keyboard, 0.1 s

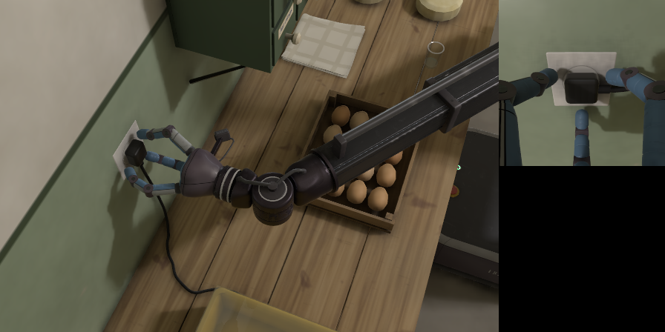R -224 839 550, -92 0 38, -19 87 -46, 61, tips 0 -39 147, 33 19 147, -33 19 147. Camera 1139, -4 85 53, 100 4 0

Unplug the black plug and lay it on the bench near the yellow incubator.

> a2 w1
